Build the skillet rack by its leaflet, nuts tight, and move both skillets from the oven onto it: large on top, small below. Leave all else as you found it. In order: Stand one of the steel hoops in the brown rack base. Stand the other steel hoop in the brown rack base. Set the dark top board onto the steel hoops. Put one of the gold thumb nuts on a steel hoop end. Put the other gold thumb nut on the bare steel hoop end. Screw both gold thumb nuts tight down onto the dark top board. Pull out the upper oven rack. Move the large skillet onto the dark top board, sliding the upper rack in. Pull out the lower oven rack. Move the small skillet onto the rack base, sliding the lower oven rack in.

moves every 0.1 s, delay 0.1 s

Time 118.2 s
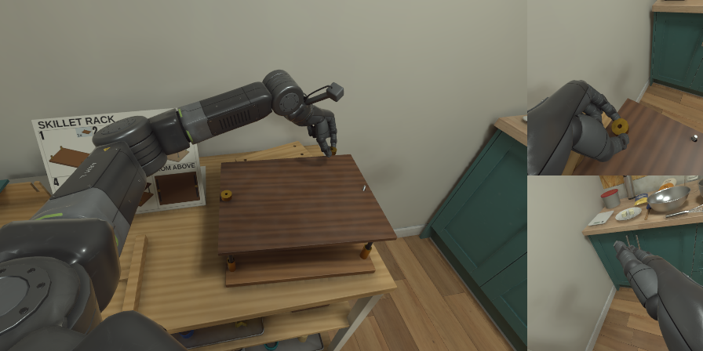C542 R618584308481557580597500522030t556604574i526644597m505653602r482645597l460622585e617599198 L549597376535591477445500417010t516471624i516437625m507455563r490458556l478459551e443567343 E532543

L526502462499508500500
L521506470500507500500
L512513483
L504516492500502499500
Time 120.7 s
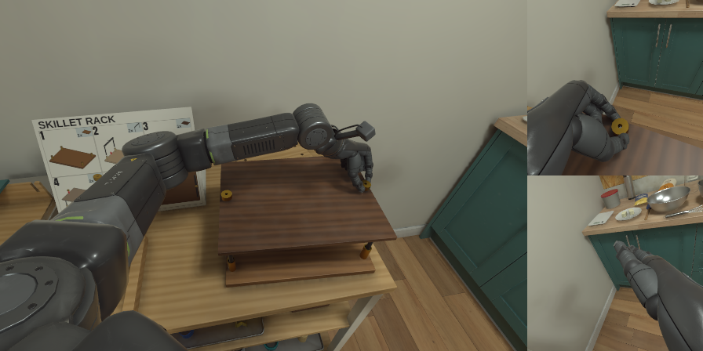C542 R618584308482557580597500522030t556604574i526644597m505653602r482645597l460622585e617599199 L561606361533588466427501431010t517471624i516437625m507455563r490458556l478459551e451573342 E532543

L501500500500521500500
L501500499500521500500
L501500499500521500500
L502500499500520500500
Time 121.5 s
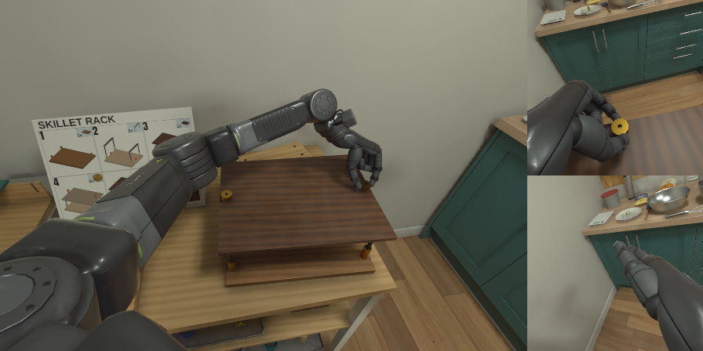C542 R618584308482557580597500522030t556604574i526644597m505653602r482645597l460622585e617599198 L562606361511588453402501479010t517471624i516437625m507455563r490457556l478458551e466574341 E532543

hold
hold
hold
Lt500489498i501511497
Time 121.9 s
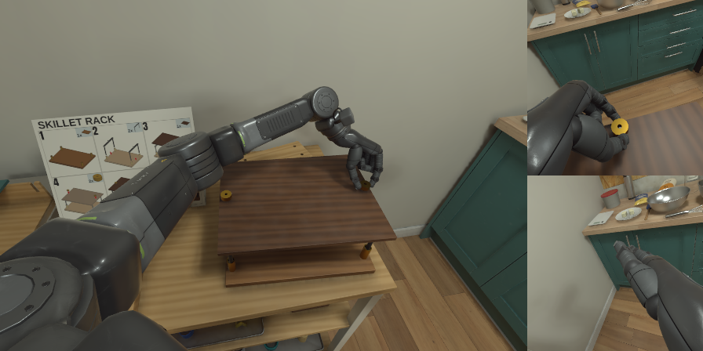C542 R618584308482557580597500522030t556604574i526644597m505653602r482645597l460622585e617599198 L562606361510588453402502481011t516472624i515437625m507455563r490457556l478458551e466574341 E532543

L500499498t501500500i500501500
Lt500501500i500499500
L499498499t500501500i500498500
L499494499t500502500i500498500
L498488500500499500500t500502500i500498500
L495479500499496499500t500508500i500492500m500501504r500502503l501502503
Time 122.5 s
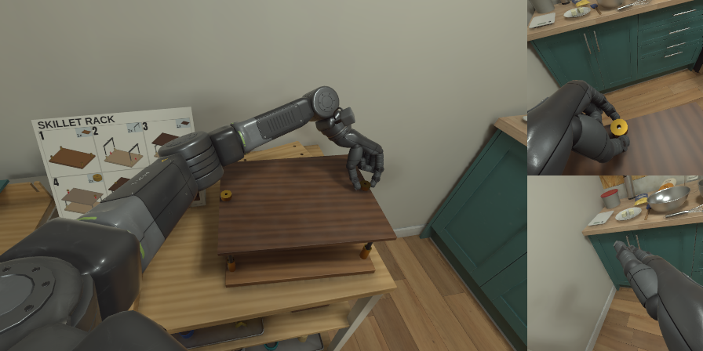C542 R618584308482557580597500522030t556604574i526644597m505653602r482645597l460622585e617599198 L562605360510588453402501481014t516474624i515434626m507455563r490457556l478458551e466573342 E532543

L490474502498491498500t500506500m500502507r500503504l500501503e481490505
L482478504496483497500m500501509r500502507l500501503
L474486506494477496500l501501506
L470491506493473495500t500501500m499499504r500500504
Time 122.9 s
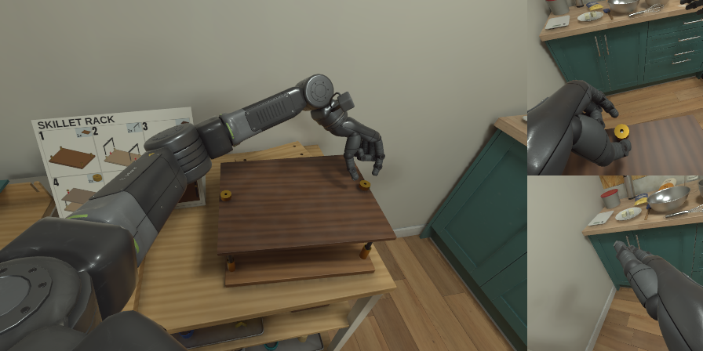C542 R618584308481557580597500522030t556604574i526644597m505653602r482645597l460622585e617599198 L558597362520586453406503465023t516480624i515427626m507457571r490460561l478459554e453571343 E532543

L470491505493472495500t499500500r500500502l501501504
L471491505494472495500t499500500m500500502r500500502
L471492505494473495500r500500502l500501501
L472492504494473494500m500500501
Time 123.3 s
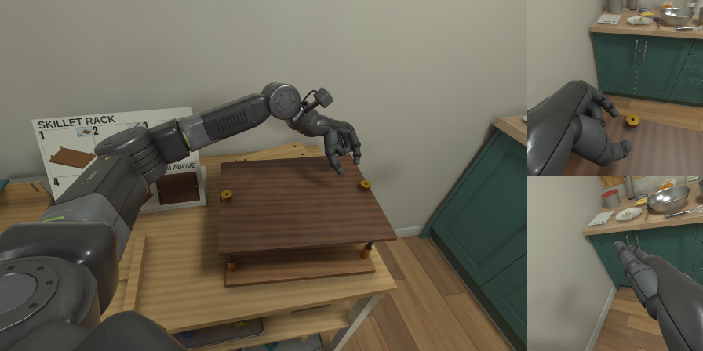C542 R618584308481557580597500522030t556604574i526644597m505653602r482645597l460622585e617599198 L547593365544579458427505431024t515480624i515426626m506456574r490460565l479461559e433571339 E532543

L472492503494472493500
L472491503495472493500
L472491503495472493500
L473491503496472492500
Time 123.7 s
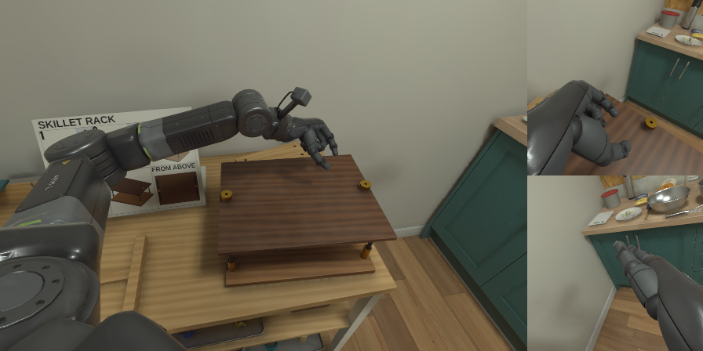C542 R618584308481557580597500522030t556604574i526644597m505653602r482645597l460622585e618599198 L535589367567571477464504407024t515480624i515426626m506456574r490460566l479461559e419569334 E532543

L473492503497472492500
L474492503498473492500
L475492503498473492500e486501491
L477492503498474492500e491501494
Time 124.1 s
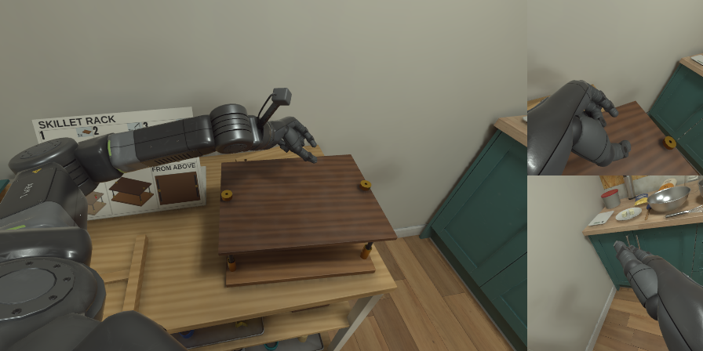C542 R618584308481557580597500522030t556604574i526644597m505653602r482645597l460622585e618599199 L526587369578563500497503400024t515480624i515426626m506456574r490460566l479461559e411570329 E532543

L480493503498478493500
L488495502499487496500
hold
L500500500500499500500
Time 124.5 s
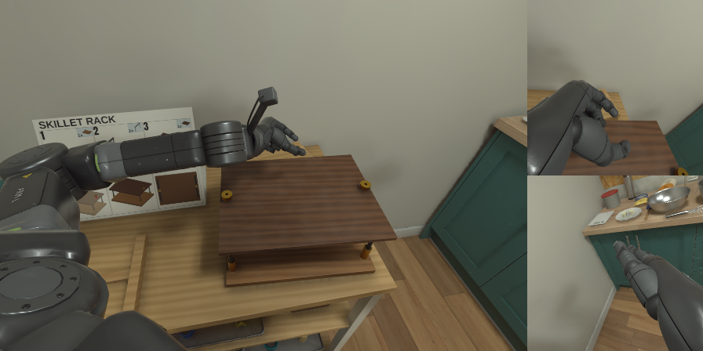C542 R618584308482557580597500522030t556604574i526644597m505653602r482645597l460622585e618599199 L519584371580557519523500403024t515480624i515426626m506456574r490460566l479461559e410571328 E532543

L501500499
hold
hold
hold
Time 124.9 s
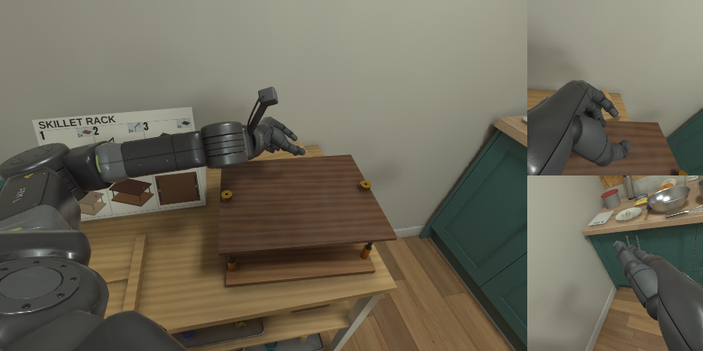C542 R618584308482557580597500522030t556604574i526644597m505653602r482645597l460622585e618599199 L519584371580557519523500403024t515480624i515426626m506456574r490460566l479461559e410571328 E532543

E497500
E481501
E451501
E419502
E399502
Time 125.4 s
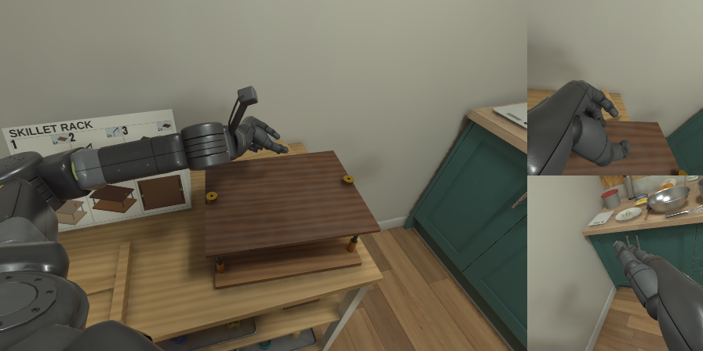C543 R604584326469557576593500538030t556604574i526644597m505653602r482645597l460622585e621599218 L496584372576557532539500408024t515480624i515426626m506456574r490460566l479461559e395571312 E523543

E398502
E419502
hold
hold
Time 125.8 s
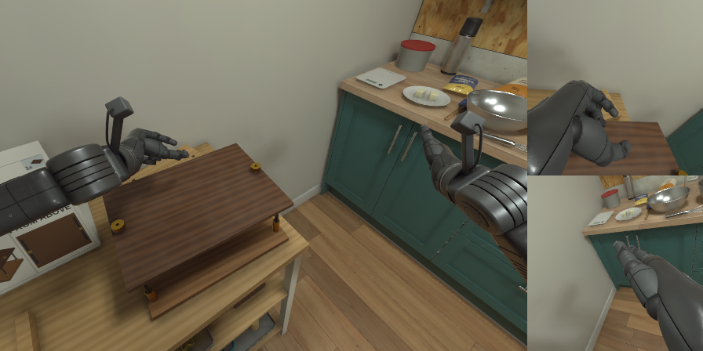C543 R561584358443557559572500570030t556604574i526644597m505653602r482645597l460622585e617599263 L444584360558557558570500429024t515480624i515426626m506456574r490460566l479461559e372571267 E501544

hold
hold
hold
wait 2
B500499502
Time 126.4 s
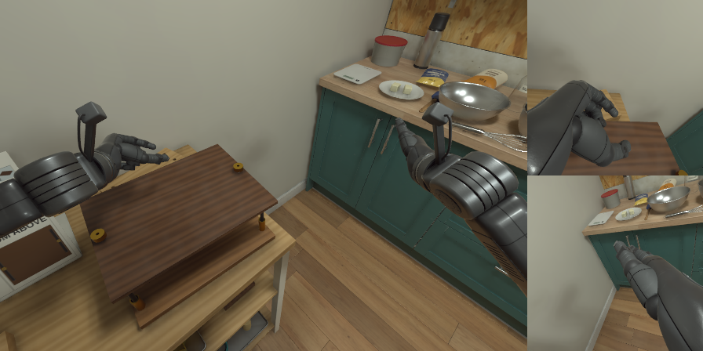C543 R559584359442557558571500571030t556604574i526644597m505653602r482645597l460622585e616599265 L442584359557557559571500430024t515480624i515426626m506456574r490460566l479461559e372571265 E500544

B500497509
B500492522
B500487535
B500483547
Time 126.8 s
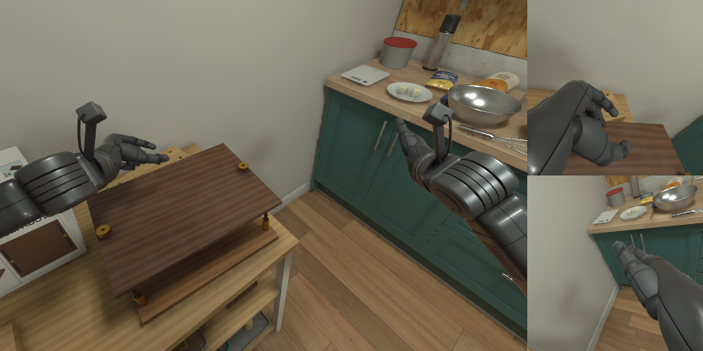C543 R559584359442558558571500571030t556604574i526644597m505653602r482645597l460622585e617599265 L442584359558557559571500430024t515480624i515426626m506456574r490460566l479461559e373571265 E500544

B500479558
B500476566
B500474572
B501473576
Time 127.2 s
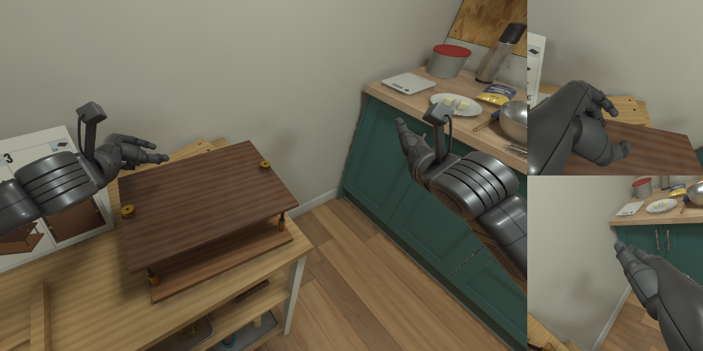C543 R559584359442557558571500571030t556604574i526644597m505653602r482645597l460622585e617599265 L442584359558557559571500430024t515480624i515426626m506456574r490460566l479461559e372571265 E500544

B501472578
B501473576
B500474574
B500476567
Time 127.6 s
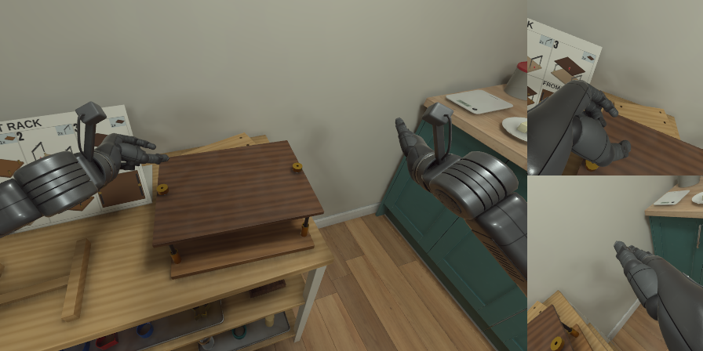C543 R559584359442557558571500571030t556604574i526644597m505653602r482645597l460622585e616599263 L442584359557557559571500430024t515480624i515426626m506456574r490460566l479461559e371571268 E500544

B500478559
B500481551
B500486540
B500491527
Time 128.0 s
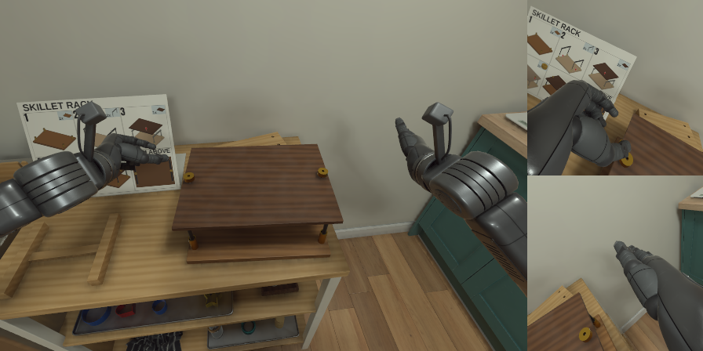C543 R559584359442557558571500571030t556604574i526644597m505653602r482645597l460622585e616599265 L442584359557557559571501430024t515480624i515426626m506456574r490460566l479461559e371571265 E500544

B500495514
hold
hold
hold
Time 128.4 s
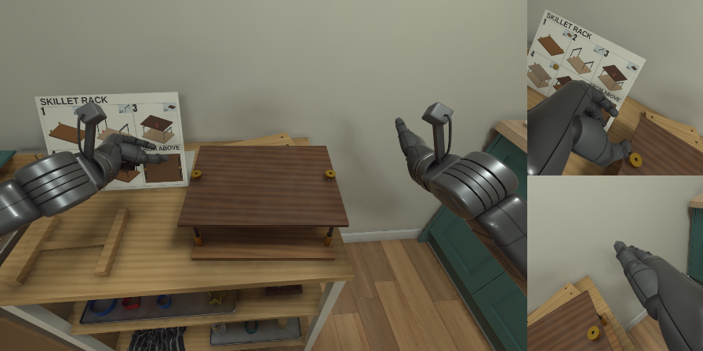C543 R559584359442557558571500571030t556604574i526644597m505653602r482645597l460622585e616599265 L442584359557557559571500430024t515480624i515426626m506456574r490460566l479461559e372571265 E500544

hold
hold
Li500499500
Lt500504501i500494501m500500505
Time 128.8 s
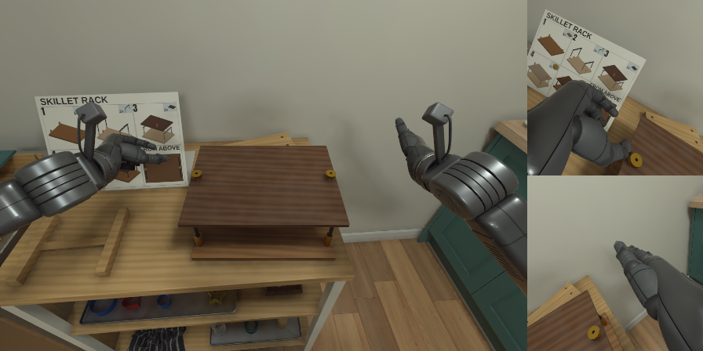C543 R559584359442557558571500571030t556604574i526644597m505653602r482645597l460622585e616599265 L442584359557557559571500430024t515480624i515426626m506456574r490460566l479461559e372571265 E500544

Lt500514502i501484502m499494525
Lt500525500i504476500m498469545
Lt500527498i505478498m499443544
Li504484497m501443526
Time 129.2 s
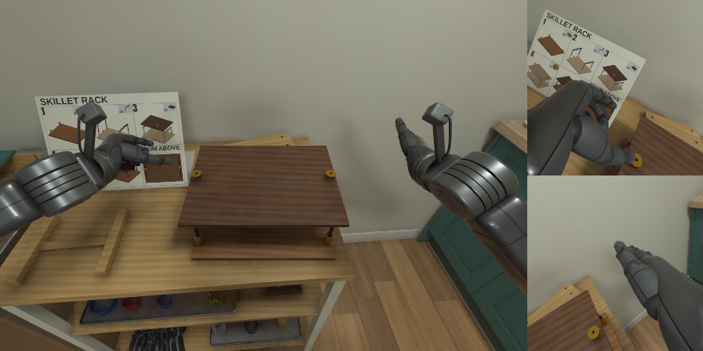C543 R559584359442557558571500571030t556604574i526644597m505653602r482645597l460622585e616599265 L442584359557557559571500430082t515506625i519401626m505418624r490460566l479461559e372571265 E500544

Lt500510498i505491498m501467506
Lm502486500
Lm501495500
Ri500499500
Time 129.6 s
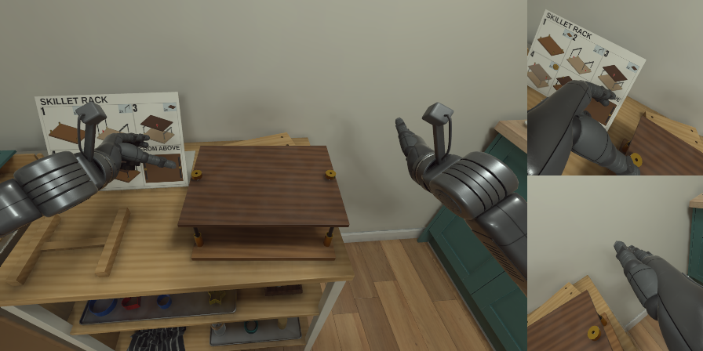C543 R559584359442557558571500571030t556604574i526644597m505653602r482645597l460622585e616599265 L442584359557557559571500430096t515512623i524394624m506394625r490460566l479461559e372571265 E500544

Rt512490506i500494506m500497503r500497503
Rt523465522i499484515m501485512r501474518l501491508
Rt512434540i498475520m501473519r504423517l507455519
Rt476412545i498468521m502461519r507401481l516423498
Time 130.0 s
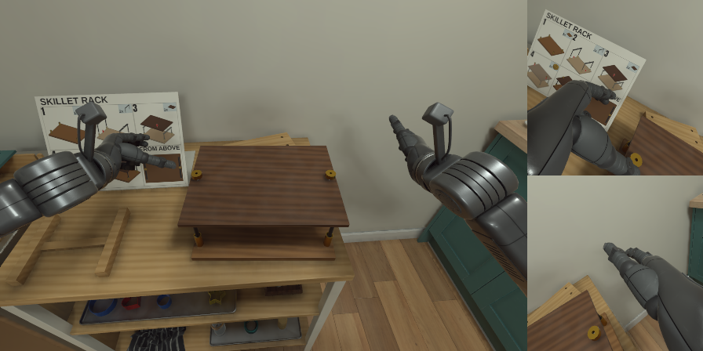C543 R559584359442557558571500571045t577575593i525629611m505640613r484616616l462610595e616599265 L442584359557557559571500430096t515512623i524394624m506394625r490460566l479461559e372571265 E500544

Rt445415531m501470512r506424452l516429470
Rt449447513m501479505r504468451l519462457
Rt470470499l510494475
Rt489488497r500501495l501498493
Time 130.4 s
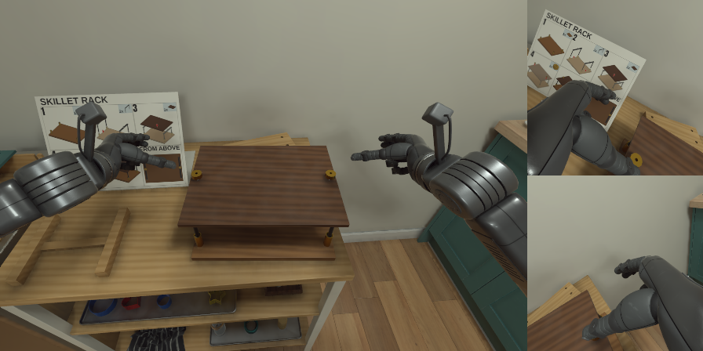C543 R559584359442557558571500571096t522492624i524606624m507607625r490540567l479539563e616599265 L442584359557557559571500430096t515512623i524394624m506394625r490460566l479461559e372571265 E500544

Rt492494498m500499500r500500498l500500498
Rr500500499l500501497
R500499500500498499500t496503500i500492501m500497500l500501497 Lt500492502i500503501m500503500
R499500501501491497500t498508501i500487501m500491500 L502500500498499502500t500487501i500509501m500509500
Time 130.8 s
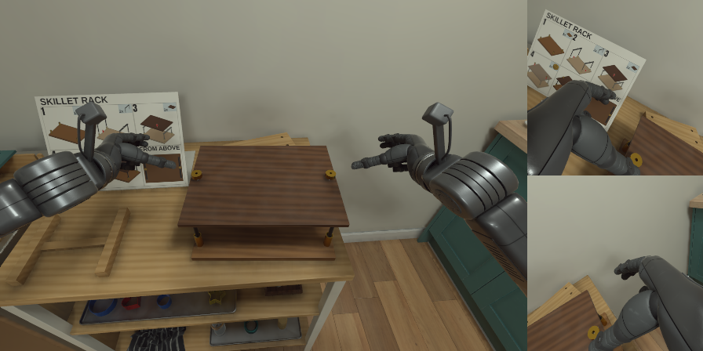C543 R559584359442558557570500571096t516489623i524604624m507606625r490540566l478540560e617599265 L442584359557557559571500430096t515511623i524395624m506394625r490460566l479461559e372571265 E500544

R498501502501483494500t499512501i500485501m500488500 L504501500497498504500t500484501i500511501m500512500
R497503503501478491500t500514501i500487500m500488500 L506501501496498506500t500488500i500512500m500512500
R497503504501475490500t500513500i500487500m500488500 L507502502495498507500t500489500i500511500m500512500
R496502505502474491500t500512500i500488500m500488500 L507502502494497508500t500487500i500511500m500512500
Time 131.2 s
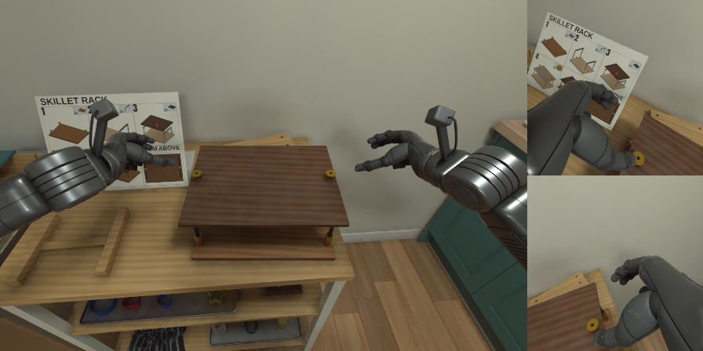C543 R557586360434565538543491590066t515506624i524584625m506590625r490540566l478539560e622592263 L444585360550566556573502432067t515492625i524411626m506411625r490460566l479461559e374572271 E500544

R496502505502473491500t500513500i500488500m500488500 L508502502494496509500t500486500i500512500m500512500
R495502504502474490500t500512500i500490500m500488500 L508502502494496509500t500488500i500511500m500512500
R495502504502474490500t500511500i500495500m500488500 L508503502493497509500i500512500m500512500
R494501504502474490500t500499500i500499500m500499500 L507503502493497508500t500498500i500505500m500505500
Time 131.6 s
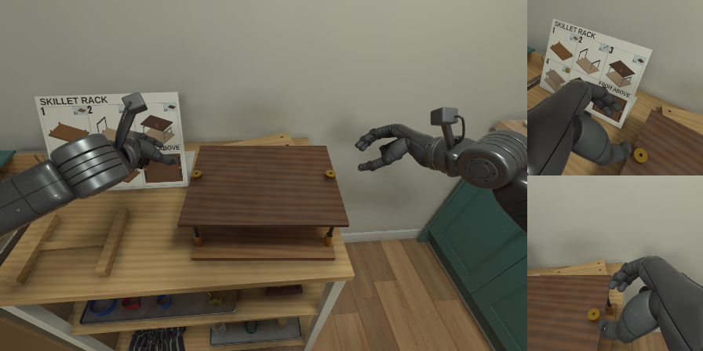C543 R555587361434573515506486599040t515519624i524573625m506575625r490540566l478539560e625585266 L446587361539576552576505435039t515479625i524425626m506425626r490460566l479461559e380573280 E500544

R493502504502473490500t501510498i499493499m500495499r500500499l501500498 L507503502493497508500t500498500i500505500m500505500
R493502504502473490500t500501500i500498500m500497500r500500501l501500500 L507503502493497508500t501496499i500503499m500503499
R493502503503473490500t500506499i500497499m500496499r500499500l501500500 L507503502493496508500t500499500i500502500m500502500
R493501503504473491500t501518495i499492498m499490497r500500498l500500498 L508502502493496507500t500494499i500504499m500503499r500500499
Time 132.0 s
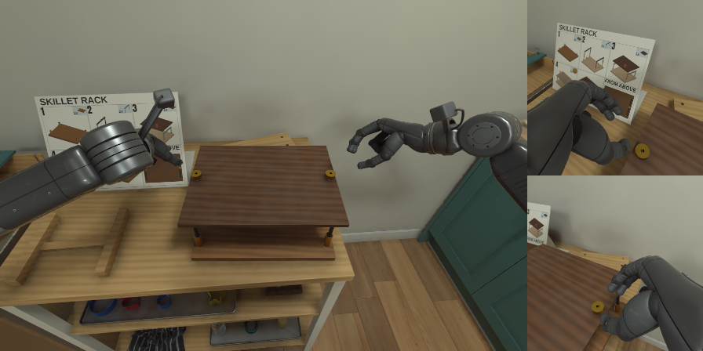C543 R553589362443582493467484593033t515523624i524570625m506572625r490540566l479539560e620584275 L449589362527585546579508439033t515477624i524429625m506428625r490460566l479461559e387573288 E500544

R492502502505473491500t500503500i500499500m500498500r500500499l500499500 L508503502492497507500t500501500i500500501m500500501r500500501
R492502502505474491500t501511498i499496500m500495499r500501498l500500498 L507503502492497507500r500500501
R492502502506474491500t499489503i501507502m500505502r500500502l500500501 L507503502491497506500i500498500m500499500
R493502502507474492500l500500501 L507503502491497505500
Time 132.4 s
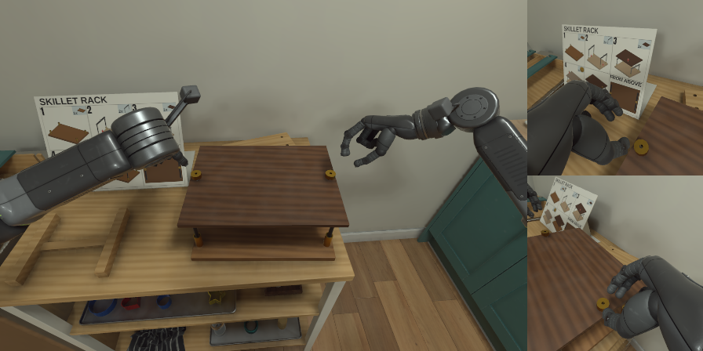C543 R551590362456588482438484577020t516532623i523567625m506568624r490540564l479539558e612582286 L451591362519591537580508441033t515477624i524429626m506429626r490460567l479461559e395572296 E500544

R493502502508473493500 L507503502491497505500e518492516
R493502502508474494500 L507502502491497505500r500500499e516486515
R492502501508474494500 L507502502491497505500e516482515
R492502501509474495500 L506503502490496504500e515481514
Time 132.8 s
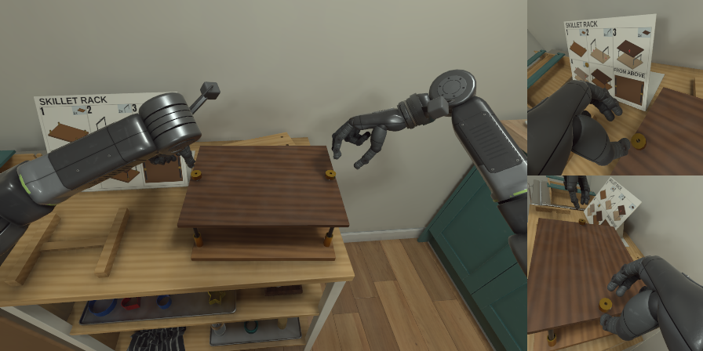C543 R548592363473594478411484542035t515522625i524572626m506572625r490540566l479539560e604579296 L454593363510597524583505444034t515477624i524428625m506429625r490460566l479461559e402567302 E500544

R492503500509474495500 L506504502490496504500e515481513
R493502500509474496500 L506503502490497504500e516482512
R493502500510474496500 L507502502491497503500e516481511
R493503500510474496500 L506503502491497503500e516483510
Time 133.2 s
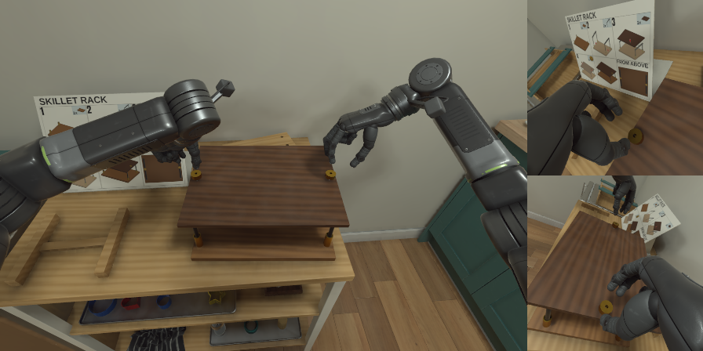C543 R546593364484597482401486509035t515522625i524572626m506572625r490540566l479539560e595574303 L457595364505599512585502447034t515477624i524428625m506429625r490460566l479461559e408560307 E500544

R493503500510474495500 L506504502491497503500e516484509
R493502500509474495500 L504505501493497503500e516489508
R493502500509474496500 L503506501495498502500e511493505
R493503500509474496500 L502507500497499501500e507496503
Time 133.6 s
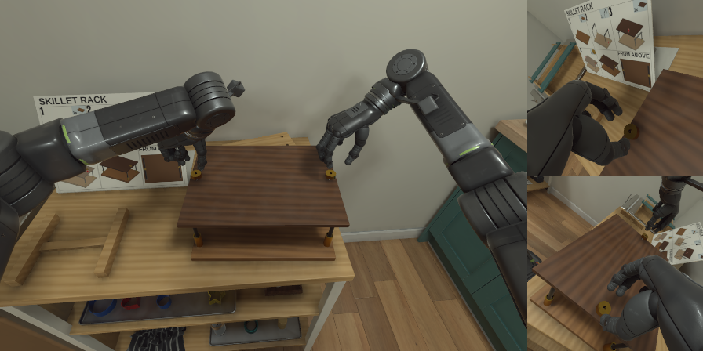C543 R544595365495600492404493472035t515522625i524572626m506572625r490540566l479539560e587569308 L458597364500600502587501450034t515477624i524428625m506429625r490460566l479461559e413555309 E500544

R494506499508477496500e485489508 L500508499e503497501
R496512499506485497500e493493504 L500508499e500497502
R499516499503492499500e498500501 L500507499500500500500e501498500
R500512499 L500504499e500499500
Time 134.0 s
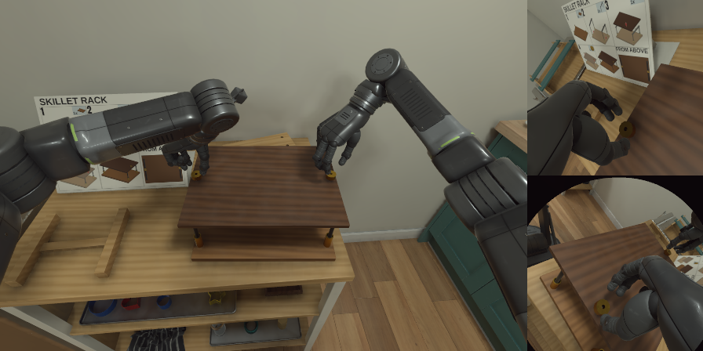C543 R543601365500600500414500450035t515522625i524572626m506572625r490540566l479539560e584567310 L459601365500600500587500451034t515477624i524428625m506429625r490460566l479461559e414553310 E500544

hold
hold
R500499498
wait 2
R500499499500508500500 L500499499500496500500e503495501
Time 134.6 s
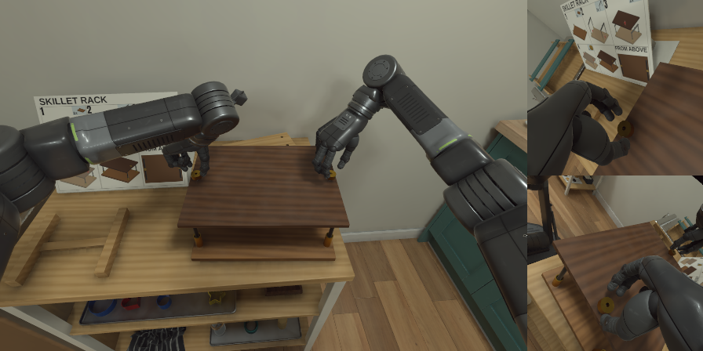C543 R543601365500600500414500450035t515522625i524572626m506572625r490540566l479539560e584567310 L459601365500600500587500451034t515477624i524428625m506429625r490460566l479461559e414553310 E500544

R500500499500517500500 L500500499500491500500e508490503
R500500498500523500500 L501500499500487500500e511487504
R500501498501526500500 L501500499500486500500e513490505
R500501498501525500500 L500500499500487500500e513489505
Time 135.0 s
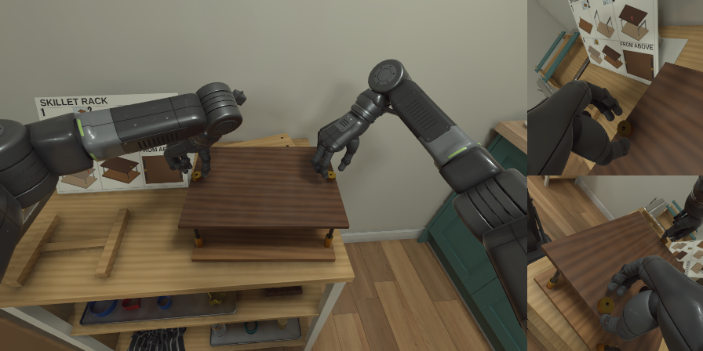C543 R543602365500600500404500472035t515522625i524572626m506572625r490540566l479539560e592572305 L459602365500600500593500463034t515477624i524428625m506429625r490460566l479461559e418550311 E500544

R500499498500521500500 L499499499500489500500e509490503
R499498499500513501500 L499498499500493500500
hold
R499500499500500500500
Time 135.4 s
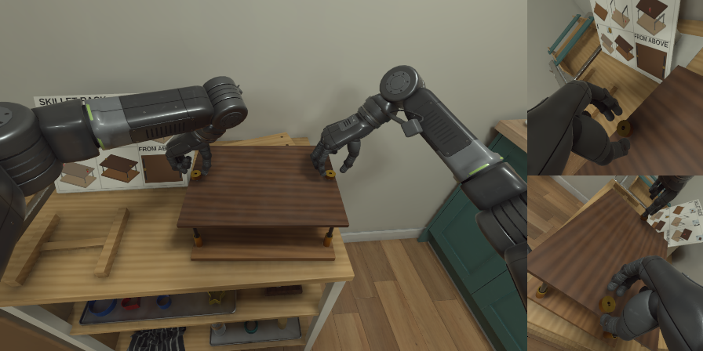C543 R543602365499600500400499496035t515522625i524572626m506572625r490540566l479539560e596574302 L459602365500600500597500475034t515477624i524428625m506429625r490460566l479461559e420547312 E500544

hold
hold
hold
hold
hold
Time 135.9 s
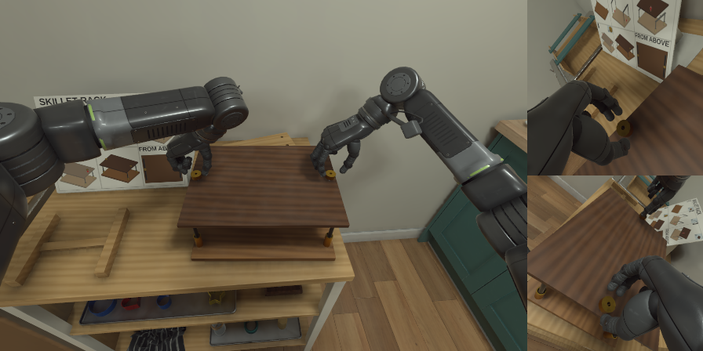C543 R543602365500600500400500496035t515522625i524572626m506572625r490540566l479539560e596574302 L459602365500600500597500475034t515477624i524428625m506429625r490460566l479461559e420547312 E500544

L498499499
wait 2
R499498498
hold
R500501499 L500501499
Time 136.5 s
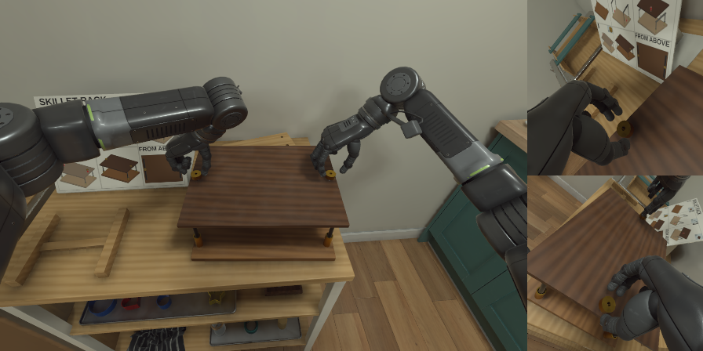C543 R543602365500600500400500496035t515522625i524572626m506572625r490540566l479539560e596574302 L458602365500600500597500475034t515477624i524428625m506429625r490460566l479461559e420547312 E500544

R499505500 L500505499e503496500
R498508501 L500508499e504495501
R498509501 L500508500e504496501
R499507500 L500507499
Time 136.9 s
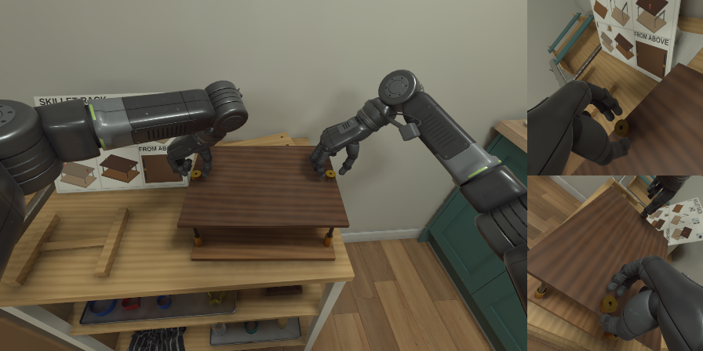C543 R542605365500600500400500496035t515522625i524572626m506572625r490540566l479539560e596575302 L459605365500600499597500475034t515477624i524428625m506429625r490460566l479461559e421545312 E500544

hold
R499500499
hold
hold
R500499499500502500500t500504500i500496500m500498500 L499499499501502500500t500498500i500502500m500502500
